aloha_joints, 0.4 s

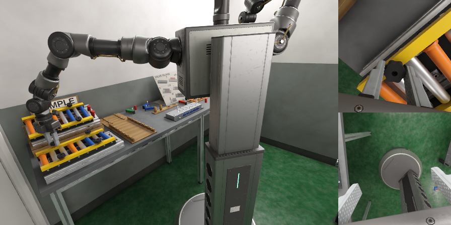R joints 170 33 -147 144 -44 38 -138, 317 -284 423, 0 0 -100, -62 -78 0, 110. L joints -30 106 -59 69 0 34 -104, 149 829 101, 0 0 -100, -36 -93 0, 31. Torso joints 806. Base. Camera -682 345 525, 92 -13 -38, -17 -98 -7
[-0.515, 1.841, -1.035, 1.213, -0.006, 0.590, -1.807, 0.28, 2.965, 0.582, -2.557, 2.507, -0.764, 0.655, -2.416, 1.00, 0.806, 0.000, 0.000, 0.000]

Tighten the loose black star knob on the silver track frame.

[-0.795, 1.882, -0.990, 1.196, 0.282, 0.577, -2.472, 0.00, 2.962, 0.582, -2.557, 2.509, -0.763, 0.651, -2.414, 1.00, 0.807, 0.000, 0.000, 0.000]
